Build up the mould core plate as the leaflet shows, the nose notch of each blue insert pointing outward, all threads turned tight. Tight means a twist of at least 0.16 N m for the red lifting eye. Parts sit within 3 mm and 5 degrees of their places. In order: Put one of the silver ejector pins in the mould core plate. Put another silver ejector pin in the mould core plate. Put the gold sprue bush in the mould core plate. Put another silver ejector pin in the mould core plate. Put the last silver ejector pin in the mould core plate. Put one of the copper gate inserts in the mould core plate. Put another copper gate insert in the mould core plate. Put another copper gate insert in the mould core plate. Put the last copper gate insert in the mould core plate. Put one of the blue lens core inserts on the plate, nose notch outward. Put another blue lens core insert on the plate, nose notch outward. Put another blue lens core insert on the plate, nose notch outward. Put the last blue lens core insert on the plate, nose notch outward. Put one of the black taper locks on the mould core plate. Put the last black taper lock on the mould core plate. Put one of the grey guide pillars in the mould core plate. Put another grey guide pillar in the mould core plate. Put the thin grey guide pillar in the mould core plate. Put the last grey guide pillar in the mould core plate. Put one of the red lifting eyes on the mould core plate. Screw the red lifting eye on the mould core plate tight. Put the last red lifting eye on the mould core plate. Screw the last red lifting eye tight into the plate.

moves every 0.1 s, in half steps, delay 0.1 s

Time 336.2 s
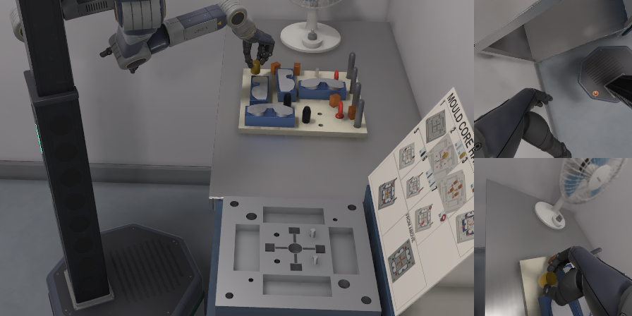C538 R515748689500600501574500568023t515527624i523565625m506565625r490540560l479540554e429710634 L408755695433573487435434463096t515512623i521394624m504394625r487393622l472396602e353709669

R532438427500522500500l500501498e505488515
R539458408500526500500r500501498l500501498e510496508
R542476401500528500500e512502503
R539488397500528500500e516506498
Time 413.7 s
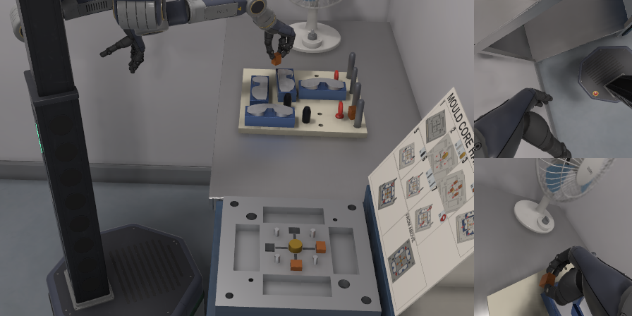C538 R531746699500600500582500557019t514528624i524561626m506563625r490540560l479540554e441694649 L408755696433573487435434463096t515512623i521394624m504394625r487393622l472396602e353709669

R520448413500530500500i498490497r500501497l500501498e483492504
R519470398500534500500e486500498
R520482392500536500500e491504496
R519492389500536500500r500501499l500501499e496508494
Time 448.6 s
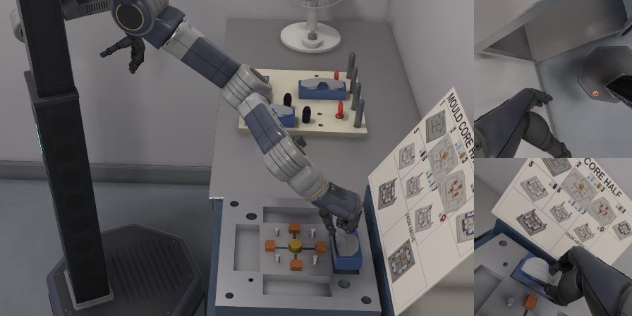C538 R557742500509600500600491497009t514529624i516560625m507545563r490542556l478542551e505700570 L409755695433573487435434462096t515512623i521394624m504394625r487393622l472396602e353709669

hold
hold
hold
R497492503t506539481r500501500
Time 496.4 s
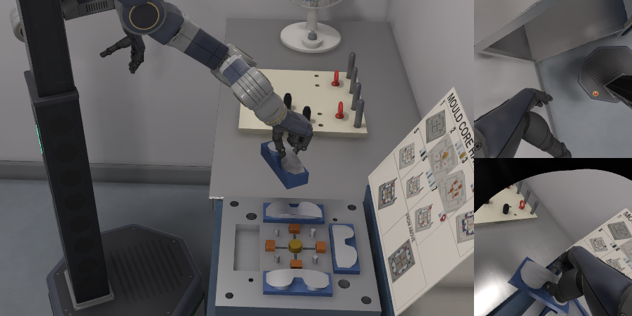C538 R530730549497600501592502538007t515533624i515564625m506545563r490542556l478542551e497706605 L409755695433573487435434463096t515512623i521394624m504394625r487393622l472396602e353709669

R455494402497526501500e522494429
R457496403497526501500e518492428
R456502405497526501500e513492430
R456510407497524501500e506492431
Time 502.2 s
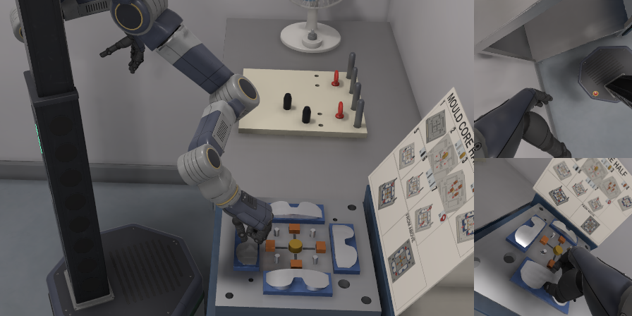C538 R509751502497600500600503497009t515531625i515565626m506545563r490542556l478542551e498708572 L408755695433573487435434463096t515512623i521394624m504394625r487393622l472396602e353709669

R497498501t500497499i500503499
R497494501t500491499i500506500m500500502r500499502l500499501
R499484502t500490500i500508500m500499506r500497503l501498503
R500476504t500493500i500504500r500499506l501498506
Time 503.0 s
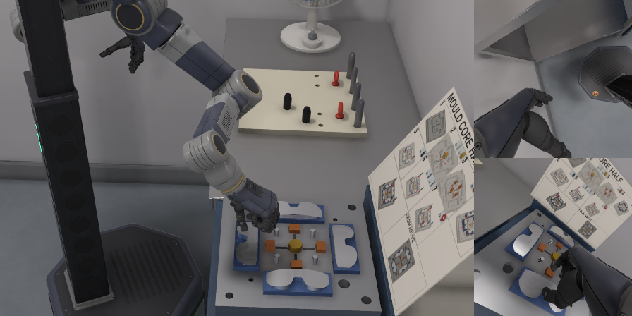C538 R513745505497600500600503495022t515521624i515573625m506544572r490539562l478540556e500707574 L408755695433573487435434462096t515512623i521394624m504394625r487393622l472396602e353709669

R553482556500506500500m500500502r500500502e510494566
R549484554500508500500m500500501r500500502l500500501e504494564
R544486546500506500500
R535488536500504500500
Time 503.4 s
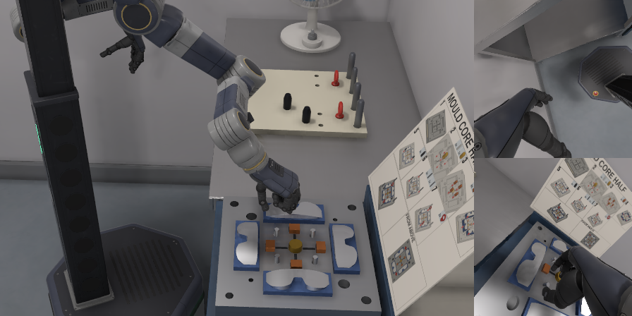C538 R525741518497600500599503490022t515521624i515573625m506544574r490540565l478540558e502705589 L408755695433573487435434463096t515512623i521394624m504394625r487393622l472396602e353709669

R518492520r500501501l501499501
hold
hold
hold
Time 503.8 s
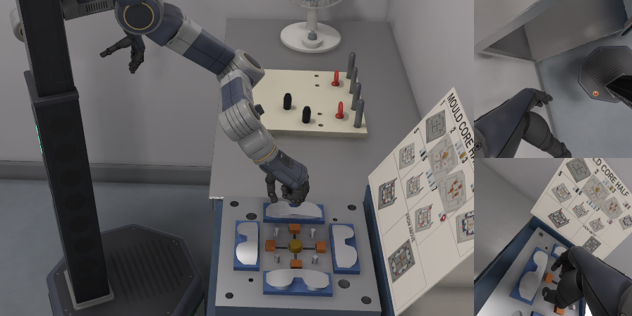C538 R528740521496600500599504488022t515521624i515573625m506544574r490540566l479539559e502704594 L408755695433573487435434463096t515512623i521394624m504394625r487393622l472396602e353709669

hold
R497500501
R498500499
R498500499
hold
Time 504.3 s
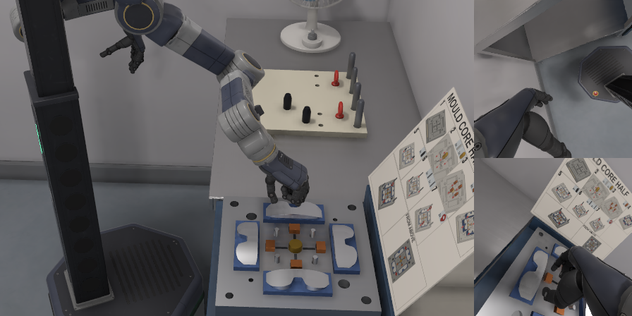C538 R528741521496600500599504489022t515521624i515573625m506544574r490540566l479539559e502704594 L408755695433573487435434463096t515512623i521394624m504394625r487393622l472396602e353709669

hold
Rt500499501i500501501m500500501
Rt499492502i501509502m499501512
Rt499481502i502520502m498513534
Rt500472499i505527499m499543547
Rt501475497i504521498m499557538
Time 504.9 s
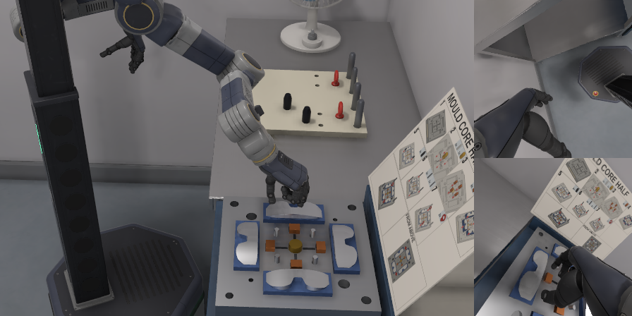C538 R528741521496600500599504489036t514513626i516583627m505544588r490540566l479539559e502704594 L408755695433573487435434463096t515512623i521394624m504394625r487393622l472396602e353709669

Ri507513497m502545517
Rt500493498m502526502
Rm501511499
Ri501503499
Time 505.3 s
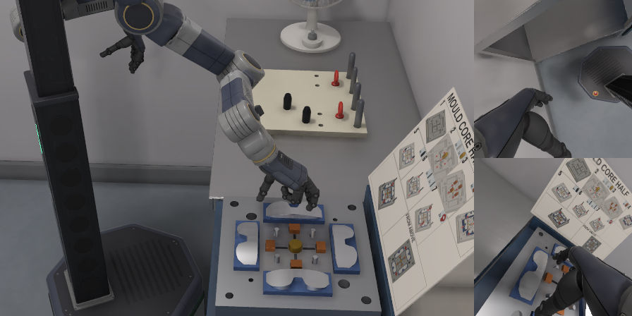C538 R528741521496600500599504489096t515489623i523603625m506601626r490540566l479539559e502704594 L408755695433573487435434463096t515512623i521394624m504394625r487393622l472396602e353709669

Rm500502500
hold
hold
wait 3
R502490512t500509502i500495501m500496500
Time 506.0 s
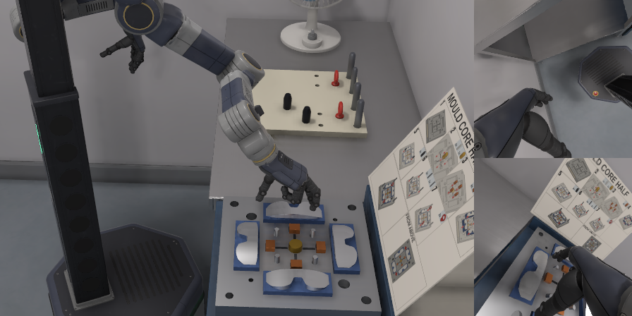C538 R528741521496600500599504489096t515488623i524605625m506606625r490540566l479539559e502704594 L408755695433573487435434463096t515512623i521394624m504394625r487393622l472396602e353709669

R507482526500498500500t500517502i500488501m500488500
R512480546500496500500i500489500m500488500
R517484565500496500500t500511500i500493499m500488500e489496554
R521488582501494498500t500508499i500492499m500488500e481498570
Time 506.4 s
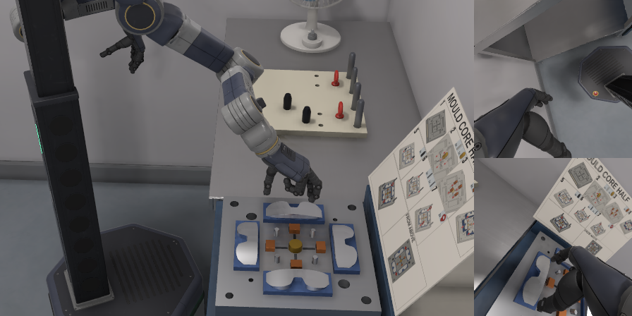C538 R530738527497600500599503490078t515502625i524593626m506596625r490540566l479539559e501704599 L408755695433573487435434463096t515512623i521394624m504394625r487393622l472396602e353709669

R527492595501492498500t500510499i500489500m500488500e468500575
R526498601500490500500t500512500i500488500m500488500e455500579
R524502602500490500500t500511500i500488500m500488500e450498577
R522504601501492498500t500502500i500499500m500498500e446498571
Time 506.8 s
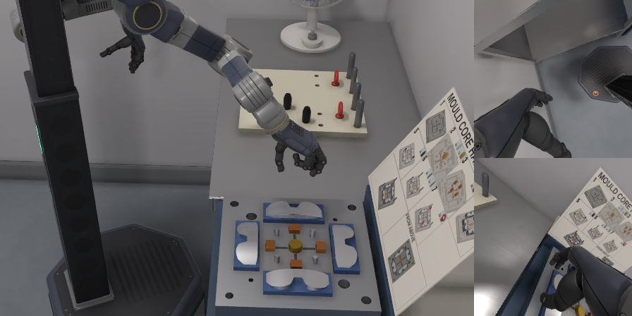C538 R536736547497600499600503496054t515513624i524582626m506582625r490540566l479539559e494704616 L408755695433573487435434463096t515512623i521394624m504394625r487393622l472396602e353709669

R522504601503492499500t501515497i499492499m500493498r500500498l500500499e443496566
R522504601503490499500t500502500i500495500m500496500r499500500l500500501e441492560
R521506603501490498500t500502500i500495500l500500501e439490555
R517508604500490500500t500507499i500495499m500496499r499500500l500500499e439490551
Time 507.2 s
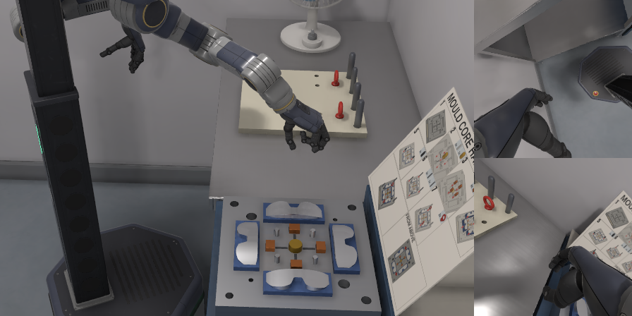C538 R541737570498600500600502503033t516525623i523573625m506574624r490540565l479539559e481703630 L408755695433573487435434463096t515512623i521394624m504394625r487393622l472396602e353709669

R517506604500490500500t500498500i501500500m500499500r501500500l501500500e439488544
R517506604501492498500r501500500l501500500e441486539
R513506602501492498500i500502501m500502501l500500501e443486533
R513508602501490498500e448486527
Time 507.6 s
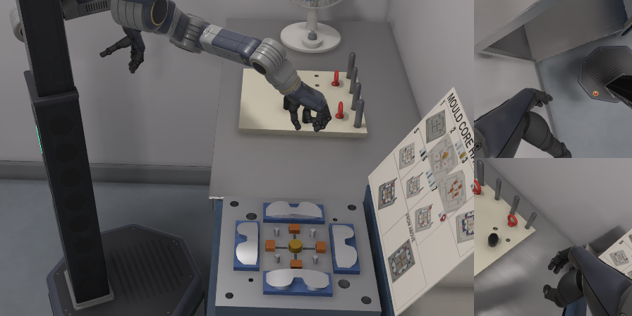C538 R545739594499600500599501510033t515524624i524572625m506571625r490540566l479539559e467700641 L408755695433573487435434463096t515512623i521394624m504394625r487393622l472396602e353709669

R513510602501490498500e452486522
R508514603500492500500e456486519
R508516598500492500500e462488515
R507520585501492498500e468494509
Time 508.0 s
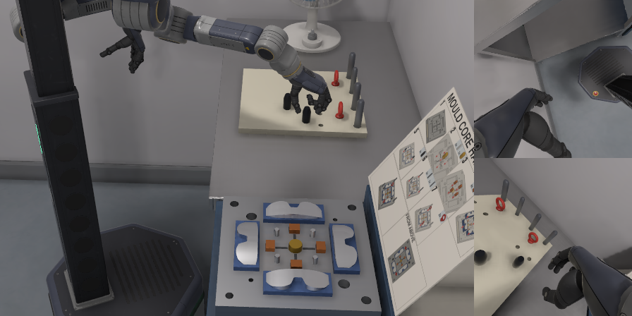C538 R548742617499600500599501517036t515521624i523572626m506573625r490540566l479539560e456697646 L408755695433573487435434463096t515512623i521394624m504394625r487393622l472396602e353709669

R504524571501494498500e476498506
R501526546501496498500e485502500
R499526523
R499516508
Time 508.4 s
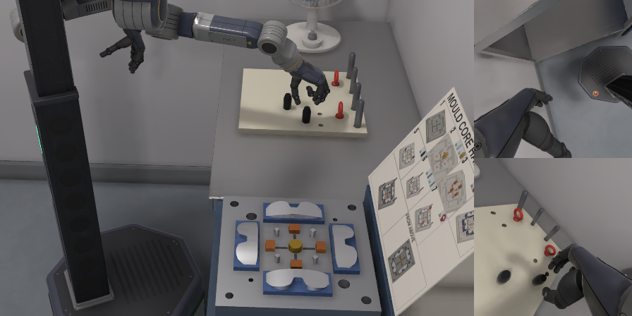C538 R549747633500600500598500521036t515521624i523572626m506573625r490540566l479539560e451696647 L408755695433573487435434463096t515512623i521394624m504394625r487393622l472396602e353709669

hold
hold
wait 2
R500500496
hold
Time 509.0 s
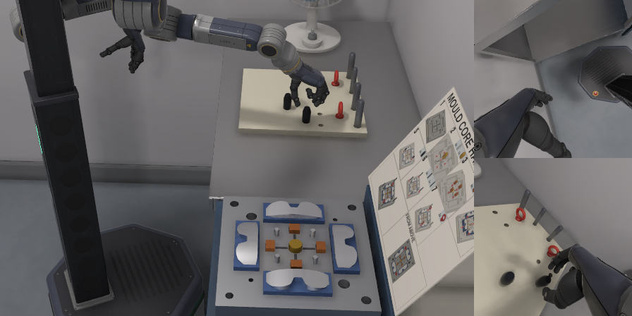C538 R549749634500600500598500522036t515521624i523572626m506573625r490540566l479539560e450697647 L408755695433573487435434463096t515512623i521394624m504394625r487393622l472396602e353709669

hold
R499498497
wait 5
R499506497500498500500
R500516496502496501500
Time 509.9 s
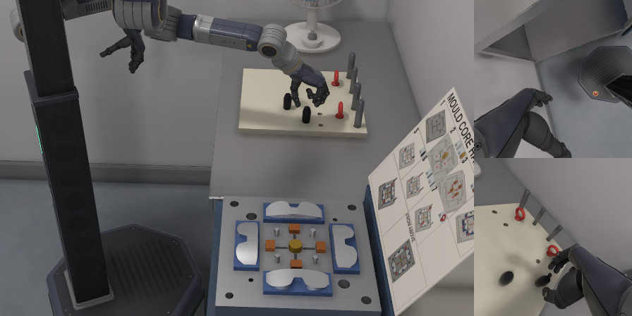C538 R549749634500600500598500522036t515521624i523572626m506573625r490540566l479539560e450697647 L408755695433573487435434463096t515512623i521394624m504394625r487393622l472396602e353709669

R500524496
R499526497500500500500
R498524499
R498518499
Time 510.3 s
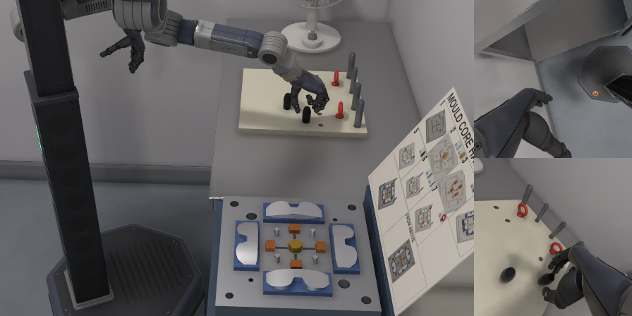C538 R549755633500600500597500523036t515521624i523572626m506573625r490540566l479539560e451700645 L408755695433573487435434463096t515512623i521394624m504394625r487393622l472396602e353709669

R498508499
hold
hold
Rt500504501i500494500m500495500
hold
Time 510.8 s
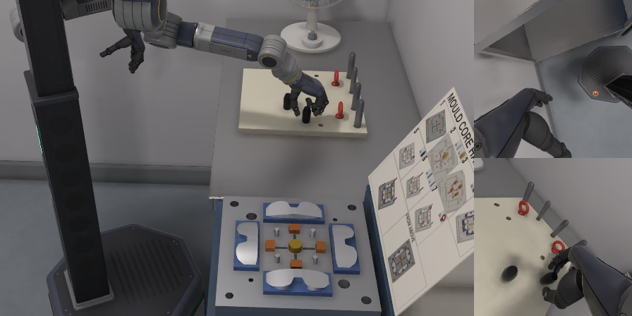C538 R549757634500600500597500523036t515521624i523572626m506573625r490540566l479539560e450701644 L408755695433573487435434463096t515512623i521394624m504394625r487393622l472396602e353709669

Rt500504500i500494500m500495500
Rt500505500i500494500m500495500
Rt500505500i500494500m500495500
Ri500494500m500495500
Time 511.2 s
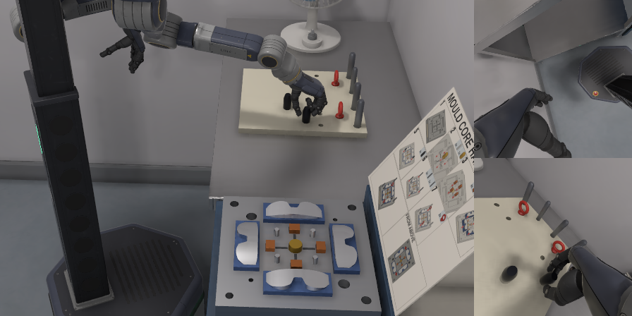C538 R549757634500600500597500523023t515527624i524565626m506566625r490540566l479539560e450701644 L408755695433573487435434463096t515512623i521394624m504394625r487393622l472396602e353709669

R499500497t500505500i500500499m500495500
Rt500500499m500495500
Rt500504499i500495499m500499499
Rt500511497i499491499m500496498r500500498l500500498
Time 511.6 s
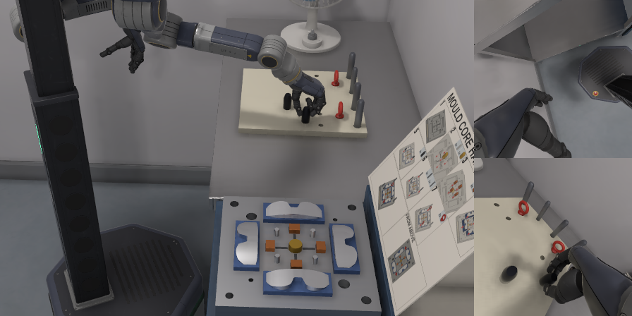C538 R549757633500600500597500523019t515528625i524563625m506562626r490540566l479539560e450701644 L408755695433573487435434463096t515512623i521394624m504394625r487393622l472396602e353709669

Rt501513497r500500497l501500497
Rt501514496i499493498m500495498
R499490497t502515496i499492497r500500497l501501497
R499476497r500500497
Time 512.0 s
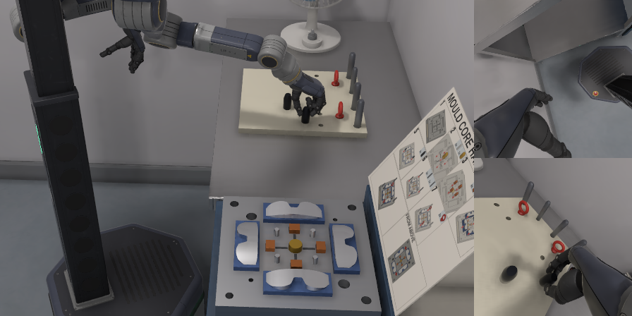C538 R549757633500600500597500523017t515530624i524561626m506562625r491540563l479539557e450701644 L408755695433573487435434463096t515512623i521394624m504394625r487393622l472396602e353709669

R500464483500504500500i498491497m500494497l500500498e508484512
R501460455500508500500r499500497l500500498e516484509
R501464427500514500500t502516495i498490497m500493497l500500498e523494501
R502468408500518500500t503518494i498489496r500501497l500501498e532498496
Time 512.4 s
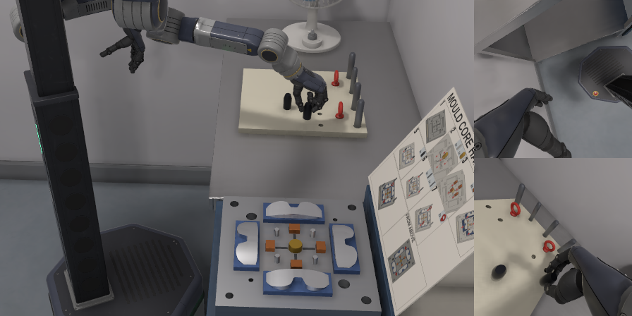C538 R550749627500600500598500519016t515530624i524561626m506561625r490540560l479540554e452698646 L408755695433573487435434463096t515512623i521394624m504394625r487393622l472396602e353709669

R502474398500518500500t503519494l500501498e540502492
R502478393500520500500m499493497r500501498l500501498e546504488
R502480393500520500500e552504484
R502482393500520500500e556504479
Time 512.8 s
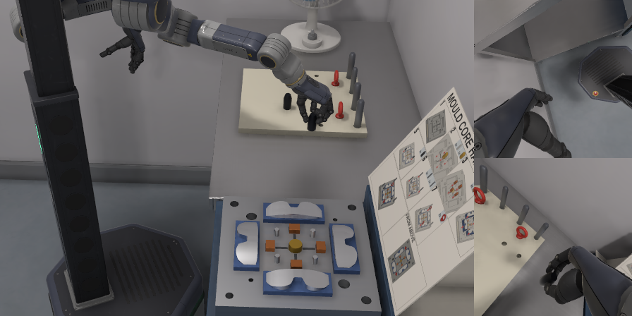C538 R551744604500600500600500504016t515530624i525561626m506561625r490541557l478541552e460699644 L408755695433573487435434463096t515512623i521394624m504394625r487393622l472396602e353709669

R502486393500520500500i497488496r500501499l500501499e560504474
R502486393500520500500e564502470
R502486393500522500500e564500465
R502486393500522500500e566498460
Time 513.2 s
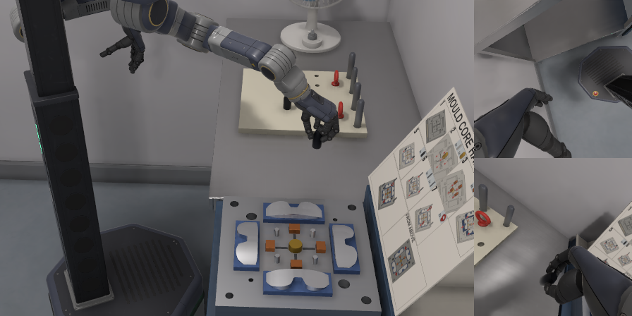C538 R552741581500600500599500488016t515530624i524561626m505561625r490542556l478542551e474700638 L408755695433573487435434463096t515512623i521394624m504394625r487393622l472396602e353709669

R502486393498520499500e565496455
R502486393498520499500e565494451
R502484393500520500500e565490444
R502486393501520498500e561488440
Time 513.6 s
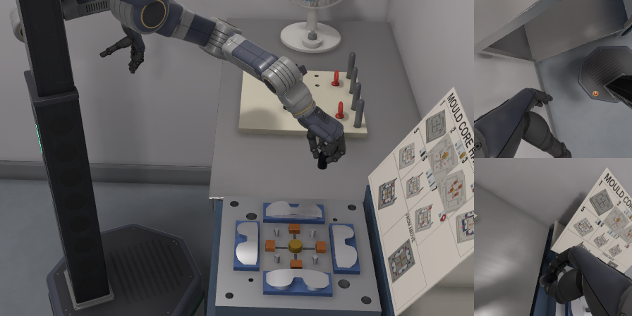C538 R553738557499600500596501472016t515530624i524561626m505561625r490542556l478542551e489699628 L408755695433573487435434463096t515512623i521394624m504394625r487393622l472396602e353709669

R502486393499522497500e556486436
R501484395498522499500e552484435
R501484395498520499500e550482430
R501486395498520499500e545480425
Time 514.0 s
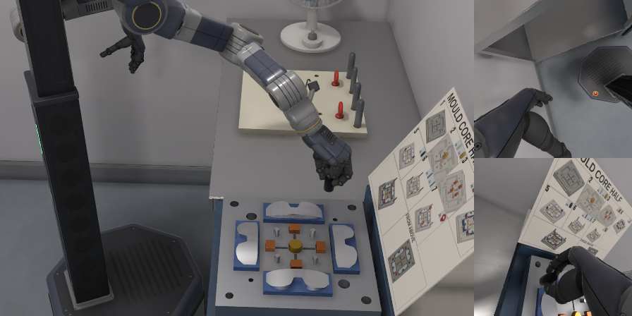C538 R554736533500600500590500457016t515530624i524561626m505561625r490542556l478542551e502695614 L408755695433573487435434463096t515512623i521394624m504394625r487393622l472396602e353709669

R501486395500520500500e538480422
R501488395501522498500e532478420
R500492392499522497500e526478420
R501498395498520499500e518480419
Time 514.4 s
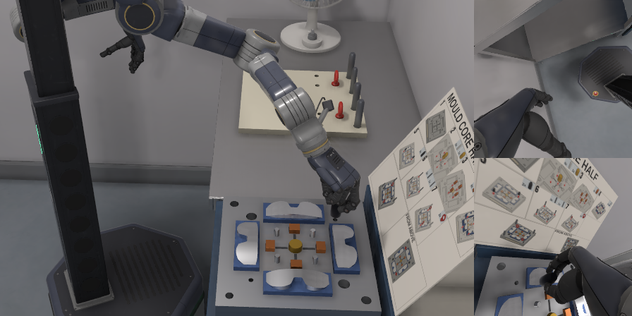C538 R555733509500600501582501443016t515530624i524561626m505561625r490542556l478542551e511691596 L408755695433573487435434463096t515512623i521394624m504394625r487393622l472396602e353709669

R502506398498520499500t504518494i497487495r499501500e509484418
R502514399498520499500e503486417
R501526412498518499500e496494425
R502538432499514497500t503518494m501495498e490502440
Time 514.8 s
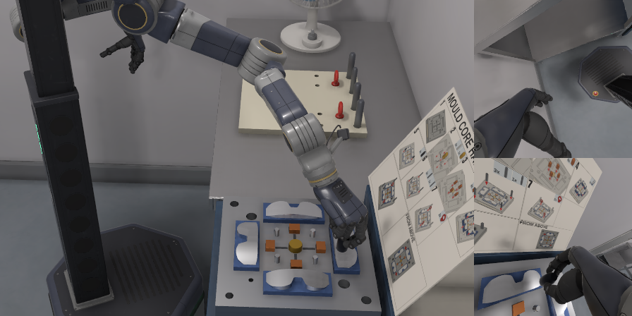C538 R556736486499600501573501432016t516530624i524561626m505560624r490543556l478542551e514686577 L408755695433573487435434463096t515512623i521394624m504394625r487393622l472396602e353709669

R501540455499510497500
R499536476498506499500
R499524491
R498508499
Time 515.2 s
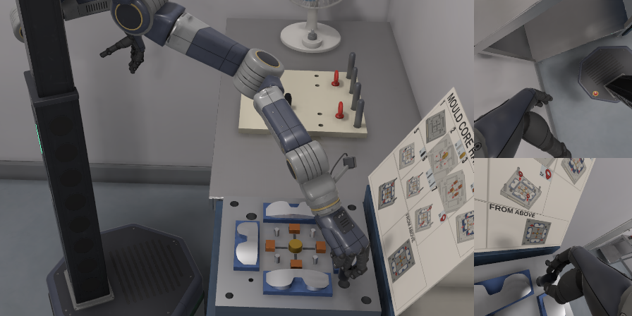C538 R556745476500600501568501427016t516530624i524561626m506561625r490543556l478542551e511687566 L408755695433573487435434463096t515512623i521394624m504394625r487393622l472396602e353709669

hold
hold
hold
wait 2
R497496503
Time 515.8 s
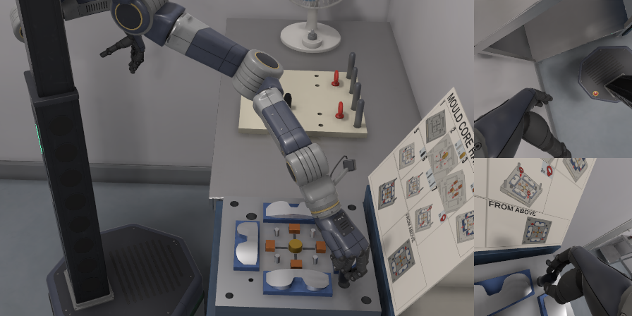C538 R556746476500600500568500427016t516530624i524561626m506561625r490543556l478542551e511688566 L408755695433573487435434463096t515512623i521394624m504394625r487393622l472396602e353709669

R496496505
hold
hold
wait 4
R499498502
